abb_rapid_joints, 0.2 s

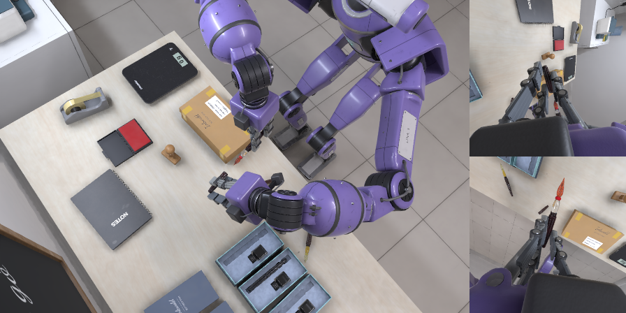R joints 146 47 -86 90 -60 82 -121, 557 104 286, -6 18 -98, 24 -95 -19, 12. L joints 96 65 -27 76 106 -88 46, 719 150 276, 13 -68 -72, 15 -71 69, 13. Torso joints 305. Camera 947 404 1279, -28 -27 -92, -78 62 6
T_ROB_R: MoveAbsJ [145.7,47.0,-86.2,89.7,-59.7,82.2,-121.4], vmax, fine, tool0;
T_ROB_R: g_MoveTo 12.2;
T_ROB_L: MoveAbsJ [96.1,64.6,-26.9,76.1,106.1,-88.3,45.5], vmax, fine, tool0;
T_ROB_L: g_MoveTo 13.0;
Set_torso [305.2];

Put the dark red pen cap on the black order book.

T_ROB_R: MoveAbsJ [145.6,49.8,-86.5,93.0,-60.3,80.9,-118.0], vmax, fine, tool0;
T_ROB_R: g_MoveTo 7.7;
T_ROB_L: MoveAbsJ [96.7,64.5,-29.2,77.4,102.0,-83.9,53.1], vmax, fine, tool0;
T_ROB_L: g_MoveTo 7.0;
